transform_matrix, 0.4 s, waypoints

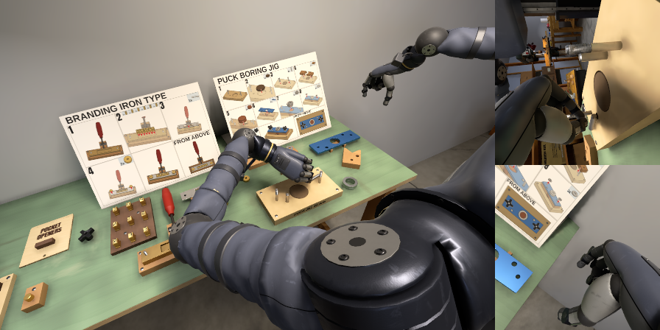R 537 -400 1032, 0 0 -100, 100 5 0, 47, tips 15 5 124, 15 89 126, 6 44 74, -10 40 66, -22 39 60. L 433 -29 935, -2 -78 -62, 100 3 -7, 0, tips 17 -42 123, 17 -54 124, 7 -45 64, -10 -42 56, -22 -42 51. Base. Camera 45 340 1454, 68 -30 -67, -48 -88 -9
right matrix: -0.045 0.999 -0.003 0.537 0.999 0.045 0.000 -0.400 0.000 -0.003 -1.000 1.032; gripper: 0.047; thumb: 0.015 0.005 0.124; index: 0.015 0.089 0.126; middle: 0.006 0.044 0.074; ring: -0.010 0.040 0.066; little: -0.022 0.039 0.060
left matrix: -0.078 0.997 -0.019 0.433 0.622 0.034 -0.782 -0.029 -0.779 -0.073 -0.623 0.935; gripper: 0.000; thumb: 0.017 -0.042 0.123; index: 0.017 -0.054 0.124; middle: 0.007 -0.045 0.064; ring: -0.010 -0.042 0.056; little: -0.022 -0.042 0.051
base: 0.000 0.000 0.000

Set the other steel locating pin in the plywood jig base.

right matrix: -0.045 0.999 -0.002 0.537 0.999 0.045 0.000 -0.400 0.000 -0.002 -1.000 1.032; gripper: 0.046; thumb: 0.014 0.005 0.125; little: -0.022 0.039 0.059
left matrix: -0.077 0.997 -0.019 0.432 0.622 0.034 -0.782 -0.029 -0.779 -0.072 -0.623 0.929; thumb: 0.015 -0.044 0.124; index: 0.017 -0.053 0.125; middle: 0.006 -0.044 0.075; ring: -0.010 -0.040 0.066; little: -0.021 -0.039 0.059
